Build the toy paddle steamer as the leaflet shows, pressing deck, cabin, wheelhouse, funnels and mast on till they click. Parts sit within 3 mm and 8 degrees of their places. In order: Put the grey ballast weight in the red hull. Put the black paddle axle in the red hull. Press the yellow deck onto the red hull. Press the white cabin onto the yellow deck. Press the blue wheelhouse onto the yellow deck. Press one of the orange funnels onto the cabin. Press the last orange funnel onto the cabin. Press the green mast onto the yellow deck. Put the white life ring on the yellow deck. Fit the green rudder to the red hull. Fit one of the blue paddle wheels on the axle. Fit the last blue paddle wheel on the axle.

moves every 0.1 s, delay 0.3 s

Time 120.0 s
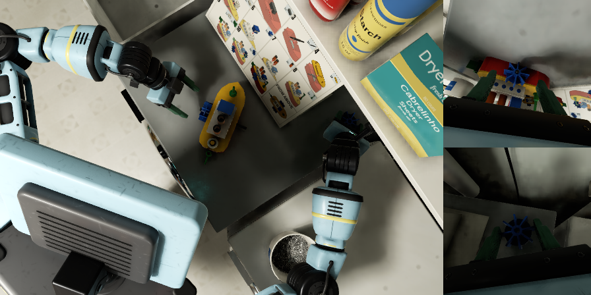C585 R593753291536576553582500443059e552712188 L479749303554578469539509592074e371705327

R474491479487517514500
R474493480488516515500
R473495481489516516500
R472496483490517516500
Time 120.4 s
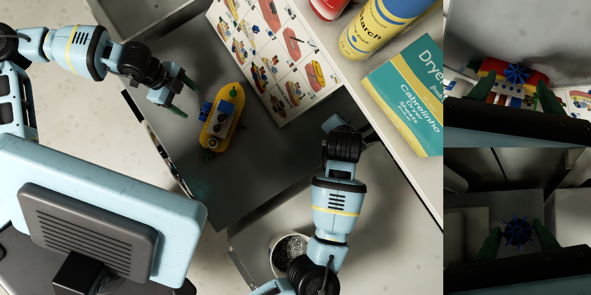C585 R584743284531591528566500425059e550702194 L479749303554578469539509592074e371705327

R471498486491517516500
R470499489493516517500
R468501492494516518500
R468502496495516518500
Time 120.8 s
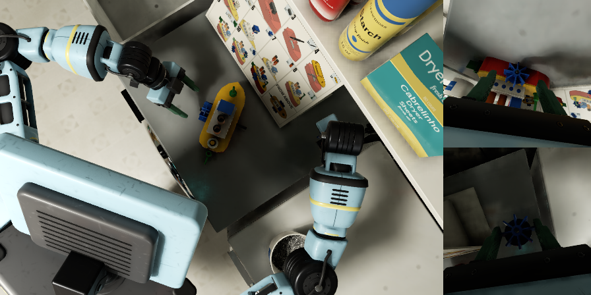C585 R573740276514599507545500411059e548699198 L479749303554578469539509592074e371705327

R468503500496517518500
R468504503497516518500e498506502
R468506505498516518500e500506500
R468506508499517518500e501511498
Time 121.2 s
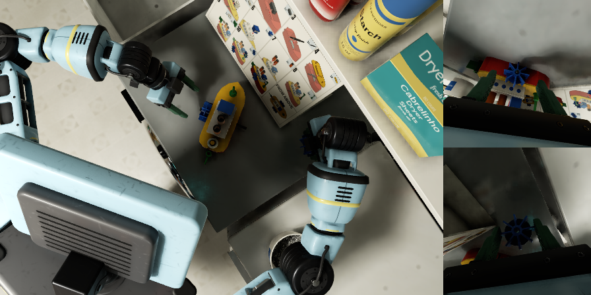C585 R559740272488599498522501402059e546701201 L479749303554578469539509592074e371705327

R468508511501517518500
R468510512502516518500
R468513513503516519500
R469517513504516518500
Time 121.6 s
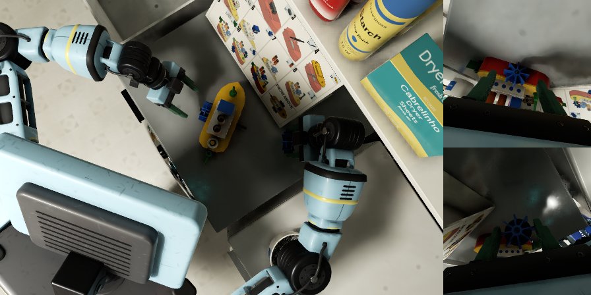C585 R545742275462593501497500400059e546704201 L479749303554578469539509592074e371705327

R473522512505514516500
R479524510505512513500
R488522506503507507500
R494516503
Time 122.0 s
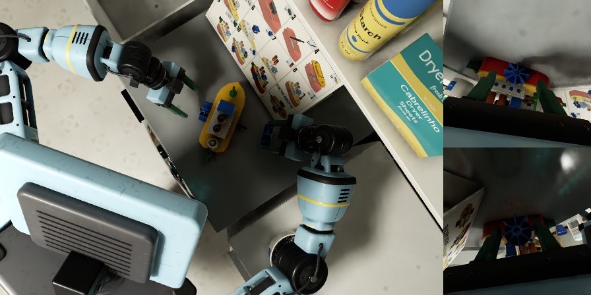C585 R531748280441579517472499404059e547716197 L479749303554578469539509592074e371705327

R497509502
R499504500500500500500
hold
hold
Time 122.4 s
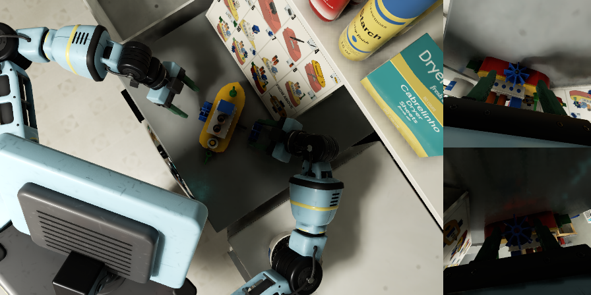C585 R525757283435571527462500408059e546726193 L479749303554578469539509592074e371705327

hold
Re503493499
Re505486498
Re506483498
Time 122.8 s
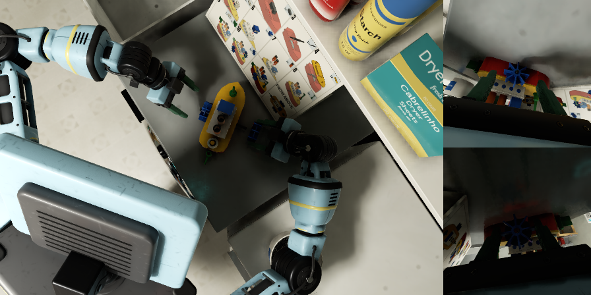C585 R524758283434570527461500408059e546727193 L479749303554578469539509592074e371705327

R500500500e506483499
Re505484499
Re504483500
Re503485500
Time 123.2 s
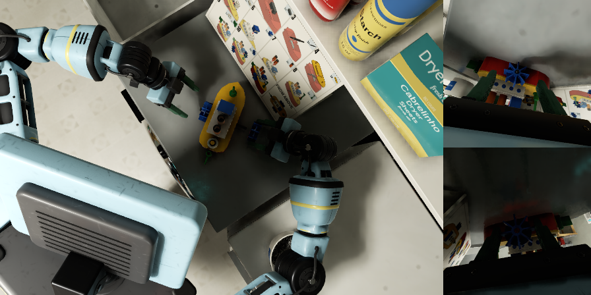C585 R524758283435571527462500408059e548722193 L479749303554578469539509592074e371704327

hold
hold
R499504502
R498507504
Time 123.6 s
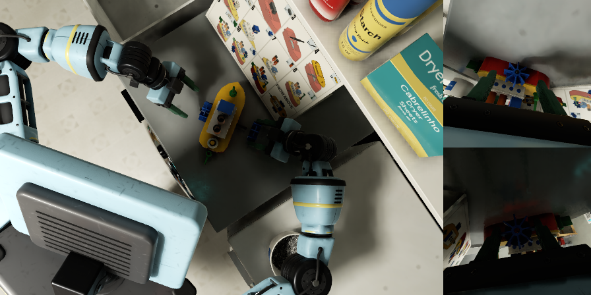C585 R524758284435571527462500408059e550715193 L479749303554578469539509592074e371704327

R495506504
R493503504
R493501503
R494500502
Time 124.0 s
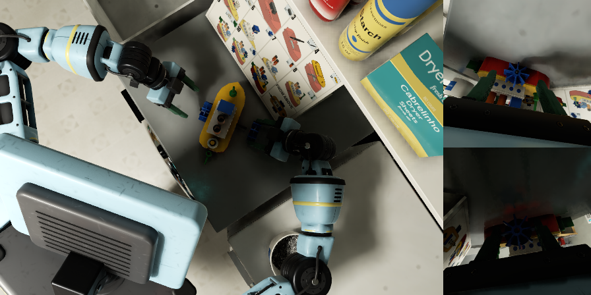C585 R524759284435571527461500408059e549715193 L479749303554578469539509592074e371704327

R495500502
R495500502
R494500503
R492500503
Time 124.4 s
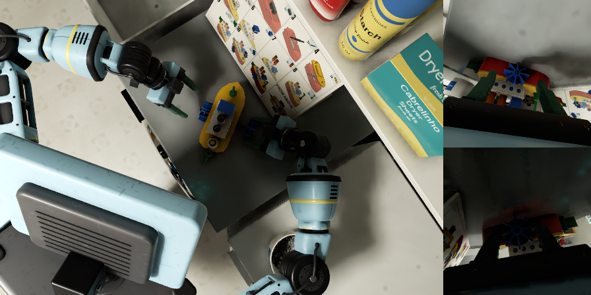C585 R521760286435571527462500408059e548716195 L479749303554578469539509592074e371704327

R491500503
R491500504
R492500504
R493500503
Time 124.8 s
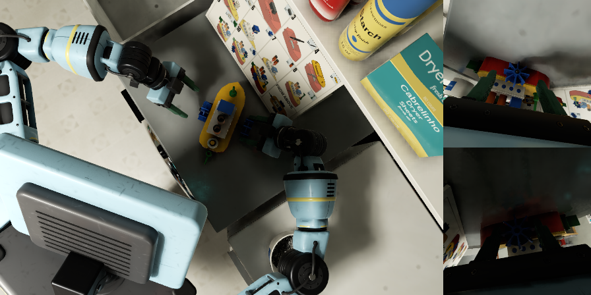C585 R519760287435571527461500408059e548716195 L479749303554578469539509592074e371704327

R495500502
R496500501
hold
hold
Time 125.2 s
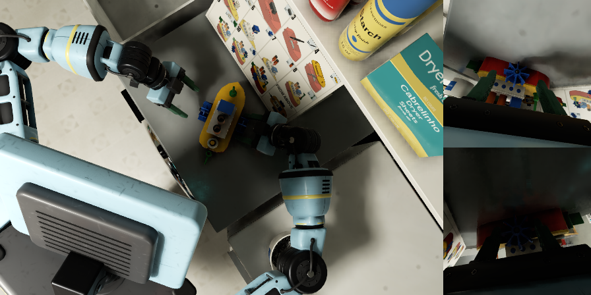C585 R515760288435571527462500408059e547716197 L479749303554578469539509592074e371704327

hold
R500499500499500500515
hold
R500500500
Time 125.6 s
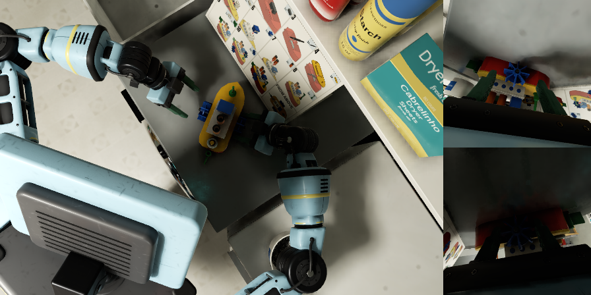C585 R514760289435571527462500408059e547716197 L479749303554578469539509592074e371704327

hold
R501498500
R504489498
R508479497
R513470495
